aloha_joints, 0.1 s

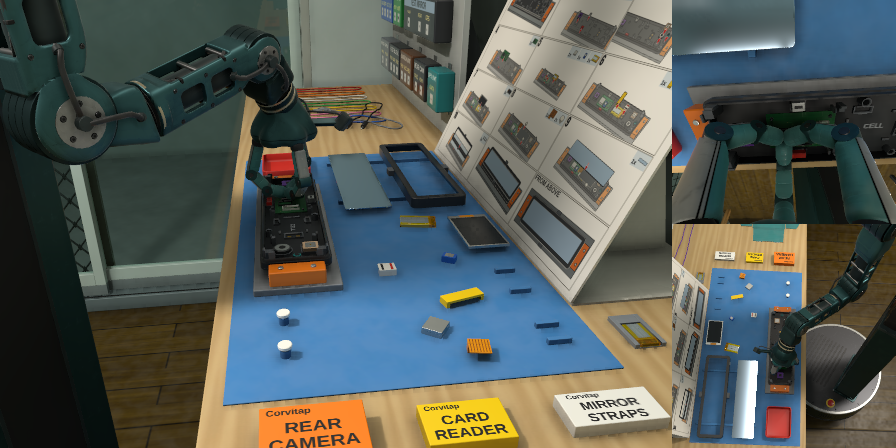R joints -72 -3 108 10 -66 164, 170 334 29, 0 0 -100, -6 -100 0, 1, tips 0 -10 135, 7 4 136, -7 4 136. Torso joints 738. Base. Camera 594 -423 370, -37 83 -41, 92 40 -2
[-1.254, -0.058, 1.884, 0.182, -1.150, 2.868, 0.01, 0.000, -0.010, 0.135, 0.007, 0.004, 0.136, -0.007, 0.004, 0.136, 0.738, 0.000, 0.000, 0.000]

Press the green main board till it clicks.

[-1.255, -0.057, 1.939, 0.176, -1.205, 2.881, 0.16, 0.000, -0.021, 0.137, 0.018, 0.011, 0.137, -0.018, 0.010, 0.137, 0.738, 0.000, 0.000, 0.000]
